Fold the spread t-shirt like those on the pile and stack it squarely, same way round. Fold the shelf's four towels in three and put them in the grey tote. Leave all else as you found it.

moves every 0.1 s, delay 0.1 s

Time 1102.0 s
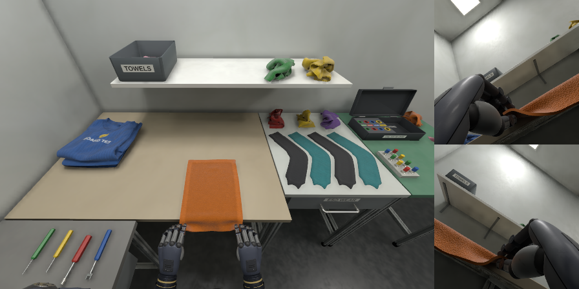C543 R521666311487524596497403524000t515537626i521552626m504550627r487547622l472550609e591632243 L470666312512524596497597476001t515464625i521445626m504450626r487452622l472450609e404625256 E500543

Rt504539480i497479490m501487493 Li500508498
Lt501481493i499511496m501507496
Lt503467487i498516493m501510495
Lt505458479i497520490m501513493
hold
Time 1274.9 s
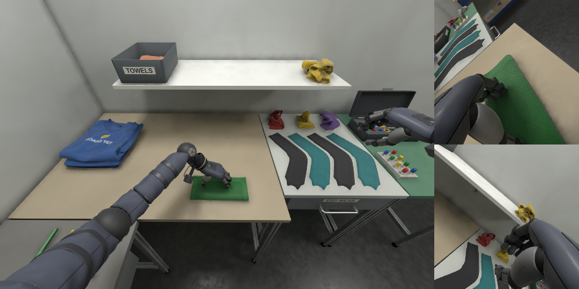C543 R609579342491588547484452586027t515526624i521567625m504567625r488568621l472569610e636535222 L501662355501600500400501504085t515503624i521404625m504403625r487403622l472402606e433614294 E500543

L500504499
L499503499500498500500
L498502498500497500500t501500500i501499500
L497502497499494500500
L496502497499492500500
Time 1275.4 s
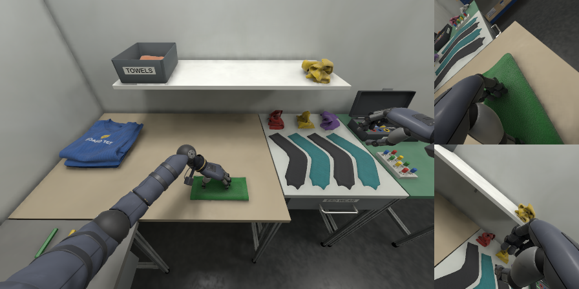C543 R609579342491588547484452586027t515526624i521567625m504567625r488568621l472569610e636535222 L501663354501600501400501502085t514503624i521404625m504403625r487402622l472402606e432615293 E500543

L494502496500490500500
L492502495500488500500t502501500
L492502494500486500500
L492502494500485500500
L492502493499484500500m499501500
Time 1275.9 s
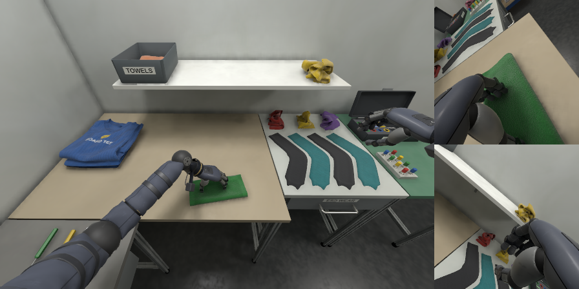C543 R609579342491588547484452586027t515526624i521567625m504567625r488568621l472569610e636535222 L498663352502600501402502480085t515503624i521403625m504402625r487402622l472402606e427619287 E500543

L491502493499483500500
L491502493500483500500
L490502493500483500500t502502500m500501500
L491502492500483501500
L491501493500483501500
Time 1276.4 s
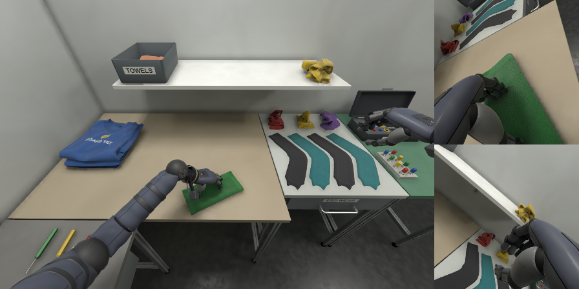C543 R609579342491588547484452586027t515526624i521567625m504567625r488568621l472569610e636535222 L494663349502600501411502454084t515503624i521403625m504403625r487402622l472402606e422624278 E500543

L491501493500483500500
L491502493499483500500t501502500i499500500
L491502493499483500500
L491502493500483500500t500502500m500501501
L491502492500482500500
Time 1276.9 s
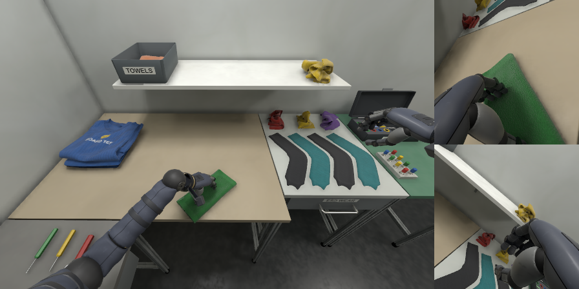C543 R609579342491588547484452586027t515526624i521567625m504567625r488568621l472569610e636535222 L489663345501600501432502427085t516503625i521403625m504403625r487402622l472402606e421628269 E500543

L491502492500482500500
L491502493500483500500
L491502493499483501500
L492502493499484501500m499501500
L492502493500485500500i501499500
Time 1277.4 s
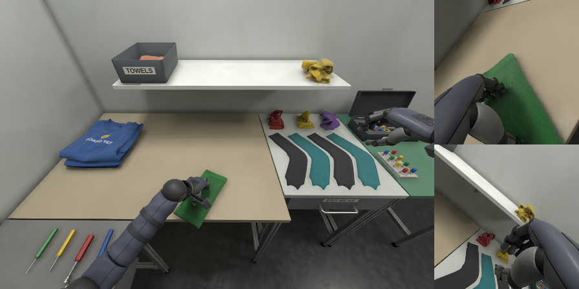C543 R609579342491588547484452586027t515526624i521567625m504567625r488568621l472569610e636535222 L485663342501600501458501409085t515503625i521404625m504404626r487402622l472402606e423633260 E500543

L492502493500485500500t500502499
L492502493500485500500
L493502495500486500500m500500499
L494501495499488500500
L495502495499490501500
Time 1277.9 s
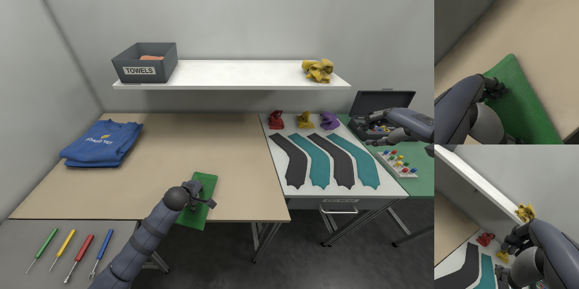C543 R609579342491588547484452586027t515526624i521567625m504567625r488568621l472569610e636535222 L481663339501600502482502402085t515504624i521403625m504404625r487402622l472402606e428636253 E500543

L495502496500491501500
L496501497500493500500t500501500
L497501498499495500500
Lm500500501
L499502499500499500500
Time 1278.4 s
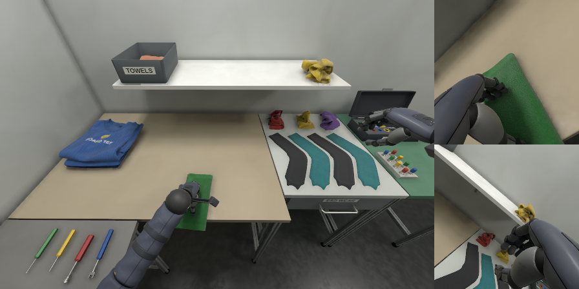C543 R609579342491588547484452586027t515526624i521567625m504567625r488568621l472569610e636535222 L479663337500600501494501400085t515503624i521403625m504403625r487402622l472402606e431637250 E500543

hold
Li499499500
hold
L499501500t500496500i499504500m500504500r500504500
L499496500t500495500i500510500r500510500l500507503
L499490499501499500500t500495500i500505500m500504500r500505500
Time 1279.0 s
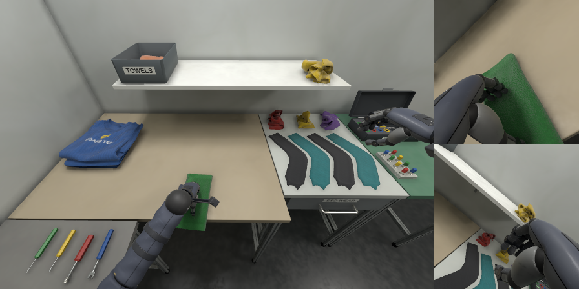C543 R609579342491588547484452586027t515526624i521567625m504567625r488568621l472569610e636535222 L479663337500600501495501400083t515502624i521405625m504405626r487404622l472402606e431637250 E500543

L500487497503499500500t500495500i500504500m500505500r500505500l500507503
L500486494505500500500t500495500i500503500m500505500r500502500
L499484490508500500500m500505500r500503500
L498482486511500499500t500492500i500503500m500501499r500505500l500503500
L498484482514501499500t501479499i500510500m500505499r500501500l500502500
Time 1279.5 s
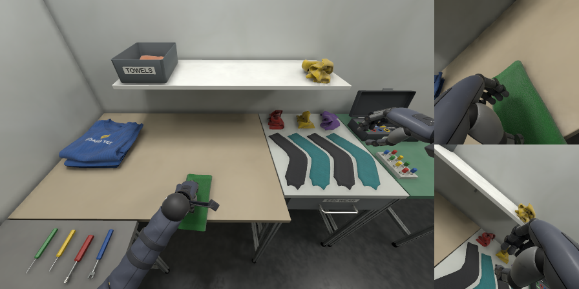C543 R609579342491588547484452586027t515526624i521567625m504567625r488568621l472569610e636535222 L479655334500599511496511401068t515495624i521413625m504412626r487412622l472410609e430637247 E500543

L499487479516501499500t499500500i501500500m500501500l500499500e484498465
L499490478517500500500t500505500i500498500e484496462
L499492478517500499500
L499496478517501499500
L499499478516501499500
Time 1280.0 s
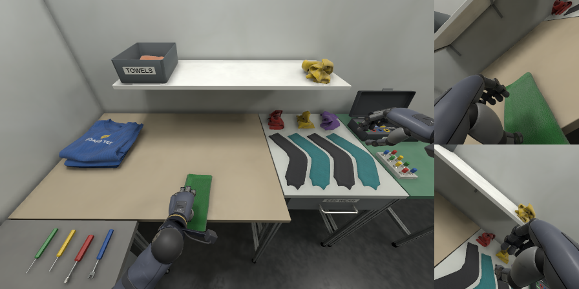C543 R609579342491588547484452586027t515526624i521567625m504567625r488568621l472569610e636535222 L478649325502593538496538407064t515492624i521413626m504413625r487413622l472410609e422636228 E500543

L499502478516500499500
L498504477517500499500
L499506476517501499500e503484455
L499508476517501499500
L498511478516501499500
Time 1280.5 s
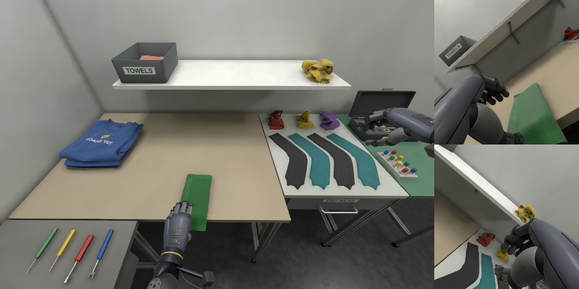C543 R609579342491588547484452586027t515526624i521567625m504567625r488568621l472569610e636535222 L477649314504577564496564424065t515493624i521413626m504413625r487412622l472410609e421629203 E500543

L499513480516501499500
L499513484517501499500
L498513488517501499500
L498519491517501499500
L498525492517501498500
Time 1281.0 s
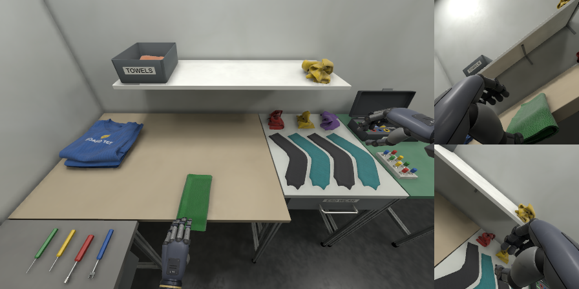C543 R609579342491588547484452586027t515526624i521567625m504567625r488568621l472569610e636535222 L477656304507551586496586449065t515493624i521413626m504413625r487412622l472410609e414625201 E500543

L498528494515500498500
L499527496513500499500
L500522498509500499500
L500515499506500499500e512507508
L499508500
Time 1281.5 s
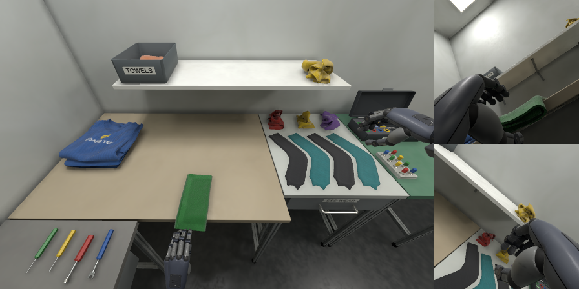C543 R609579342491588547484452586027t515526624i521567625m504567625r488568621l472569610e636535222 L476668302509529595498596471065t515493624i521413626m504413625r487412622l472410609e417631212 E500543

hold
hold
hold
L500500512
L501499524
L502498531
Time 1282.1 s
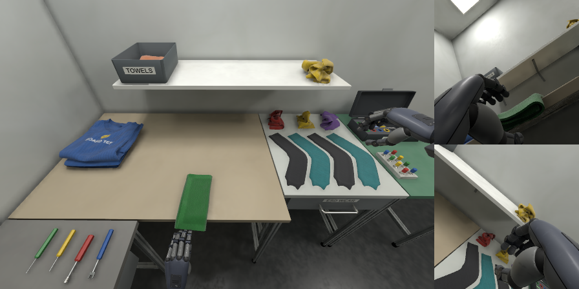C543 R609579342491588547484452586027t515526624i521567625m504567625r488568621l472569610e636535222 L476669304509527596498596473065t515493624i521413626m504413625r487412622l472410609e419633214 E500543

L502499530
L501499527
L501498522
L501495513
L500492504
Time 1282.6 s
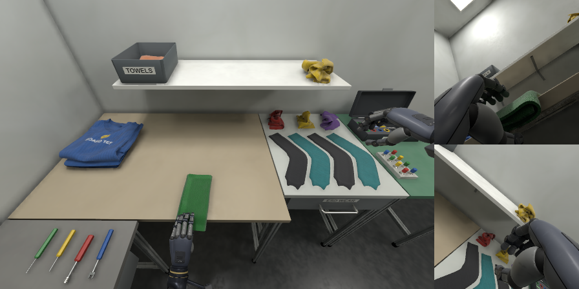C543 R609579342491588547484452586027t515526624i521567625m504567625r488568621l472569610e636535222 L477669319509527596498596473065t515493624i521413626m504413625r487412622l472410609e421635223 E500543

L499490497
L499490494e496498490
L500490493e497497490
L500490493e496497492
L500491496e496497494
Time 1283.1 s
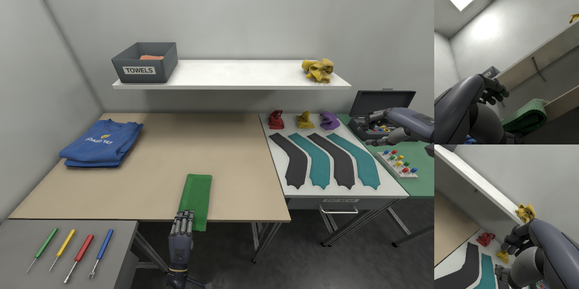C543 R609579342491588547484452586027t515526624i521567625m504567625r488568621l472569610e636535222 L477664318508527596498596473065t515493624i521413626m504413625r487412622l472410609e420634220 E500543

L500493498e498499496
hold
hold
hold
L500501500t500495500i500504500m500505500r500505500l500504500
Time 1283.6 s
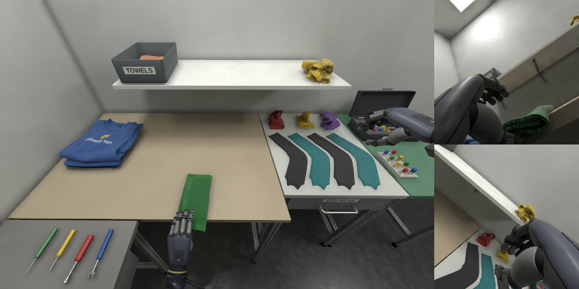C543 R609579342491588547484452586027t515526624i521567625m504567625r488568621l472569610e636535222 L477661317508527596498596473065t515493624i521413626m504413625r487412622l472410609e419633219 E500543

L500502500
L500503499t500495500i500504500m500505500r500505500l500504500
L499503499t500496500i500504500m500505500r500505500l500504500
L499503500t500496500i500505500m500505500r500505500l500505500
L500503500t500496500i500505500m500505500r500505500l500505500
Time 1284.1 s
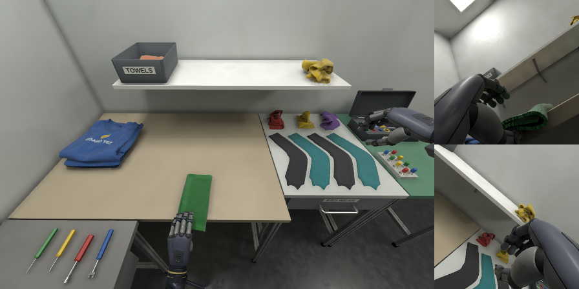C543 R609579342491588547484452586027t515526624i521567625m504567625r488568621l472569610e636535222 L477662317508527596498596473055t515488624i521417626m504419625r487418622l472415609e419634219 E500543

L500503499t500496500i500505500m500505500r500505500l500505500
L500503499t500496500i500505500m500505500r500505500l500505500
L500503500t500496500i500505500m500505500r500505500l500505500
L500503500t500496500i500506500m500505500r500505500l500505500
L500503499t500496500i500506500m500505500r500505500l500505500
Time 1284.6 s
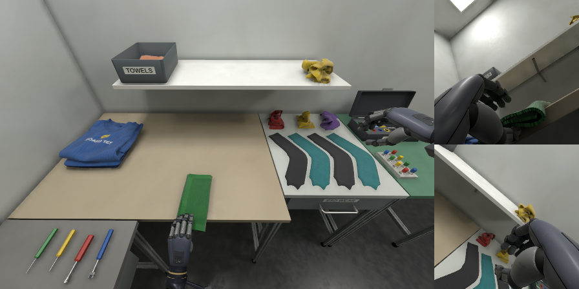C543 R609579342491588547484452586027t515526624i521567625m504567625r488568621l472569610e636535222 L477663316508527596498596473041t515482624i521425626m504427625r487426622l473424609e419634219 E500543

L500503499t500496500i500506500m500505500r500505500l500505500
L500503499t500496500i500506500m500505500r500505500l500505500
L500503499t500495500i500506500m500505500r500506500l500505500
L500503500t500495500i500506500m500505500r500505500l500505500
L500503500t500495500i500506500m500505500r500506500l500505500
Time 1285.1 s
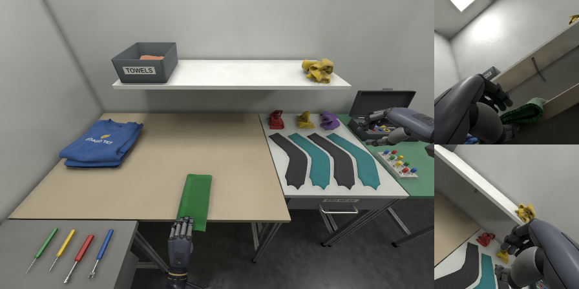C543 R609579342491588547484452586027t515526624i521567625m504567625r488568621l472569610e636535222 L477665316508527596498596473026t515476624i521435626m504435625r487435622l472432609e420634220 E500543

L500503499t500495500i500506500m500505500r500506500l500505500
L500503499t499495500i500506500m500505500r500506500l500505500
Lt499495500i500506500m500505500r500506500l500505500
Lt500495500i500507500m500505500r500506500l500505500
Lt500494500i500507500m500506500r500506500l500505500
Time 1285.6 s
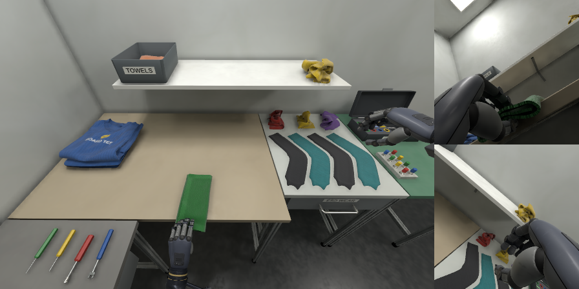C543 R609579342491588547484452586027t515526624i521567625m504567625r488568621l472569610e636535222 L477667316509527596498596473012t515470625i521443626m504442626r487443622l472439609e420634220 E500543

Lt500494500i500508499m500506500r500506499l500505500
Lt500493499i500508497m500507499r500507499l500505500
Lt500496499i500507498m500507499l500505500
Lt500493498i500505498m500503498l500506500
Lt501480494i499511496m500506496
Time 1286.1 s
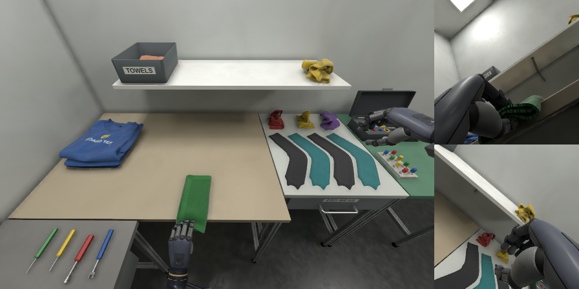C543 R609579342491588547484452586027t515526624i521567625m504567625r488568621l472569610e636535222 L477666316508527596498596473007t515469626i521447626m504447627r487450622l472446609e420634220 E500543

Lt503467487i498518492m501509494
Lt505458481i497521490m501512494
hold
L500498501
L500492501
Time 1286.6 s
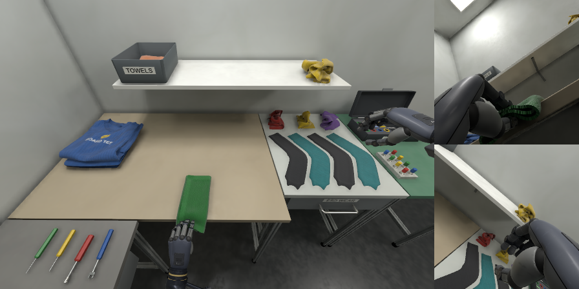C543 R609579342491588547484452586027t515526624i521567625m504567625r488568621l472569610e636535222 L477667316508527596498596473004t515467625i522449626m505447626r487451622l472451609e420634220 E500543

L500484503498500500500
L501475505497499501500i496522489m500513493
L500468509496499501500e495495488
L500463513496499500500t504461481e497496488
L500460516495500500500e500497491
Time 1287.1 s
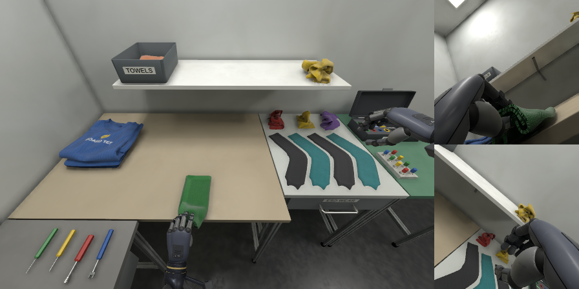C543 R609579342491588547484452586027t515526624i521567625m504567625r488568621l472569610e636535222 L477655319507532594498595468003t516466625i522448626m503447626r487452622l472451609e417633217 E500543

L499461520495500500500
L499462524494499500500m502512494
L499464525494499501500
L499465525494499501500
L497466527494498500500e535510503
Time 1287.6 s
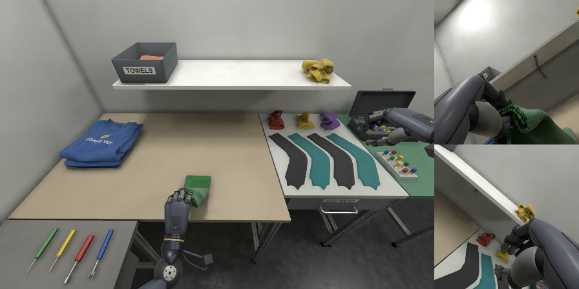C543 R609579342491588547484452586027t515526624i521567625m504567625r488568621l472569610e636535222 L476635331506543590497590457003t516466625i522448626m503448626r487452622l472451609e422633213 E500543

L496466529495498500500e525510517
L496466530495499500500e502508536
L495467530494499500500e486505548
L494469529494499501500e483502553
L493469527494498501500e485499553
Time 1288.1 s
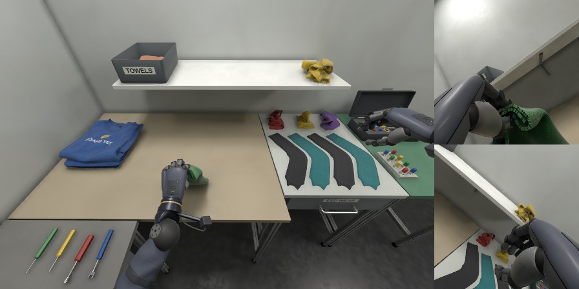C543 R609579342491588547484452586027t515526624i521567625m504567625r488568621l472569610e636535222 L474618345504551586499586449003t515466625i522448626m503448626r487452622l472451609e429638226 E500543

L492467525495498500500
L491466524495498500500
L488466523495497500500
L486465523495497500500
L484465523495497500500
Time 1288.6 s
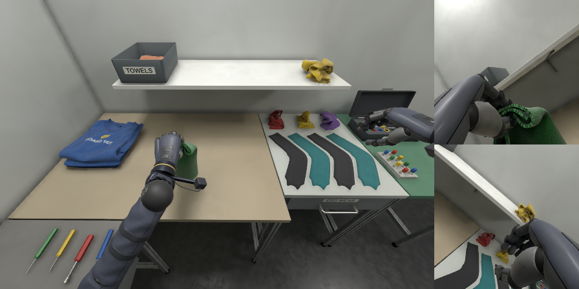C543 R609579342491588547484452586027t515526624i521567625m504567625r488568621l472569610e636535222 L470601358500559581500581441003t515466625i522449626m503448626r487452622l472451609e424635253 E500543

L484466522496497500500e494482543
L484466520497498500500
L483466519499498500500
L481466519499498500500
L480466518499498500500
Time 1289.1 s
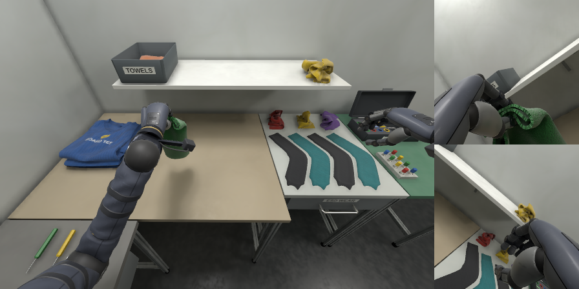C543 R609579342491588547484452586027t515526624i521567625m504567625r488568621l472569610e636535222 L460581371496564577503577436003t515466625i522449626m503448626r487452622l472451609e422626275 E500543

L480466518
L480466518500498500500
L479466517
L479467517499498500500
L479467517
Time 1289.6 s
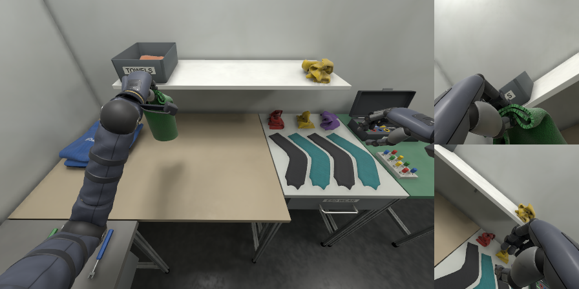C543 R609579342491588547484452586027t515526624i521567625m504567625r488568621l472569610e636535222 L449563381494565576505576435003t515466625i522449626m503448626r487452622l472451609e419613290 E500543

L479467517500499499500
L478467517
L478468516500499500500e491472516
L480471514e492474513
L484477511500499500500e495479510
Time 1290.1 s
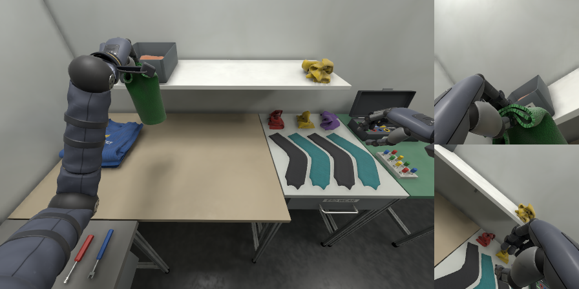C543 R609579342491588547484452586027t515526624i521567625m504567625r488568621l472569610e636535222 L438545390493566575506575434003t515466625i522449626m503448626r487452622l472451609e416599300 E500543

L489484507
L493490504
hold
hold
L500500500
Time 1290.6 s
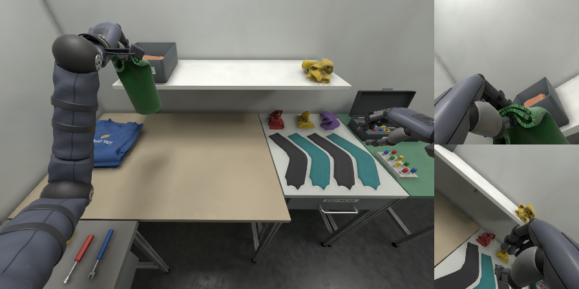C543 R609579342491588547484452586027t515526624i521567625m504567625r488568621l472569610e636535222 L434539393493566575507575434003t515466625i522449626m503448626r487452622l472451609e414592304 E500543

hold
hold
hold
hold
hold
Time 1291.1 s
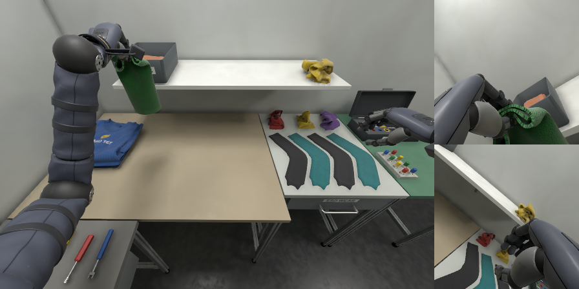C543 R609579342491588547484452586027t515526624i521567625m504567625r488568621l472569610e636535222 L434539393493566575507575434003t515466625i522449626m503448626r487452622l472451609e414592303 E500543

hold
hold
hold
hold
hold
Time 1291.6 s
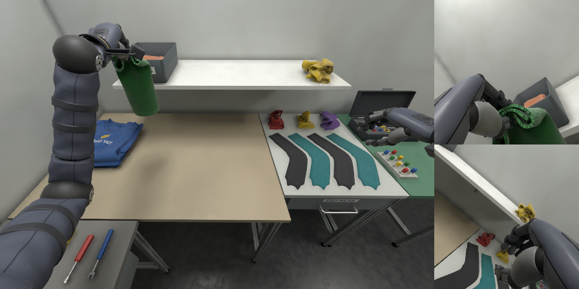C543 R609579342491588547484452586027t515526624i521567625m504567625r488568621l472569610e636535222 L434539393493566575507575434003t515466625i522449626m503448626r487452622l472451609e414592303 E500543

hold
hold
hold
hold
hold
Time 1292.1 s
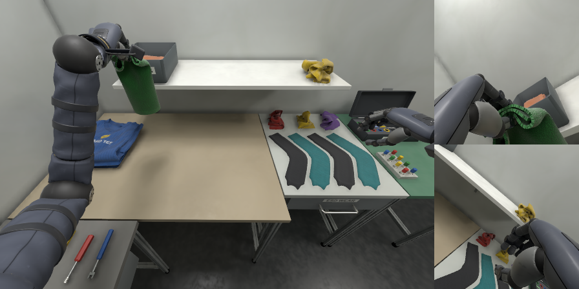C543 R609579342491588547484452586027t515526624i521567625m504567625r488568621l472569610e636535222 L434539393493566575507575434003t515466625i522449626m503448626r487452622l472451609e414592303 E500543

hold
hold
hold
hold
hold
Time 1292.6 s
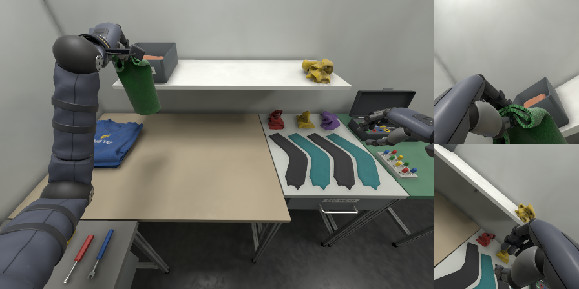C543 R609579342491588547484452586027t515526624i521567625m504567625r488568621l472569610e636535222 L434539393493566575507575434003t515466625i522449626m503448626r487452622l472451609e414592303 E500543

hold
hold
hold
hold
hold
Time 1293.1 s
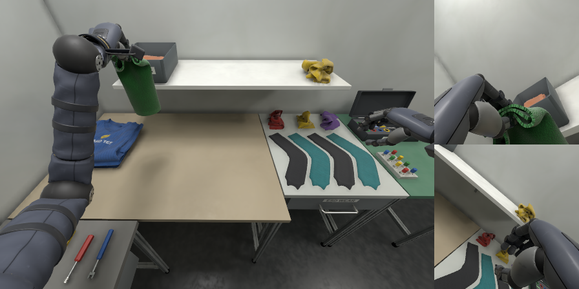C543 R609579342491588547484452586027t515526624i521567625m504567625r488568621l472569610e636535222 L434539393493566575507575434003t515466625i522449626m503448626r487452622l472451609e414592303 E500543

hold
hold
hold
hold
hold
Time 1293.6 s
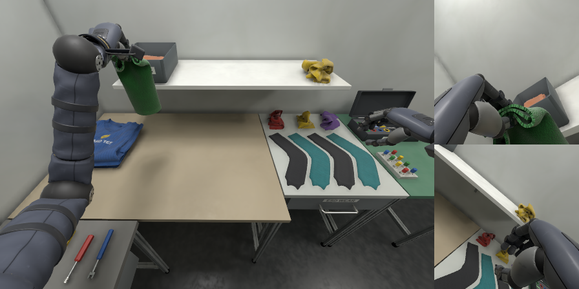C543 R609579342491588547484452586027t515526624i521567625m504567625r488568621l472569610e636535222 L434539393493566575507575434003t515466625i522449626m503448626r487452622l472451609e414592303 E500543

hold
hold
hold
hold
hold
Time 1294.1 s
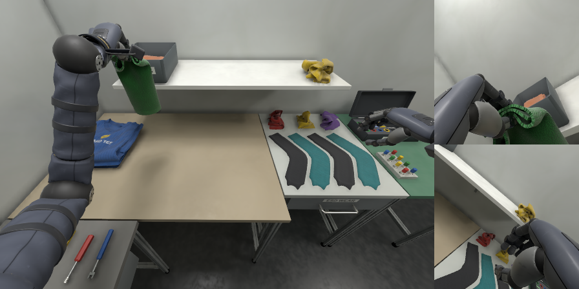C543 R609579342491588547484452586027t515526624i521567625m504567625r488568621l472569610e636535222 L434539393493566575507575434003t515466625i522449626m503448626r487452622l472451609e414592303 E500543

hold
hold
hold
hold
hold
